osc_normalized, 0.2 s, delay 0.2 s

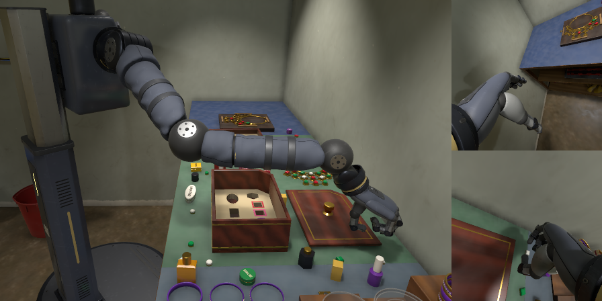R 316 -845 831, 3 -3 -100, 58 -82 4, 15, tips 17 26 106, 17 68 108, 6 43 74, -10 40 66, -21 39 60. L 397 414 1063, 0 0 -100, -100 0 0, 96, tips 15 12 123, 21 -106 124, 4 -106 125, -13 -107 122, -28 -104 102. Base. Camera -351 -1050 1290, 63 67 -39, 73 -68 2

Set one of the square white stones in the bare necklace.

[-0.018, -0.037, -0.084, 0.000, 0.008, -0.004, 0.69, 0.000, 0.000, 0.000, 0.000, 0.000, 0.000, 0.000, 0.000, 0.000, 0.000, 0.000, 0.000, 0.000, 0.000, 0.000, 0.000, 0.000, 0.000, 0.000, 0.000, 0.000, -1.00, 0.000, 0.000, 0.000, 0.000, 0.000, 0.000, 0.000, 0.000, 0.000, 0.000, 0.000, 0.000, 0.000, 0.000, 0.000, 0.000, 0.000, 0.000]
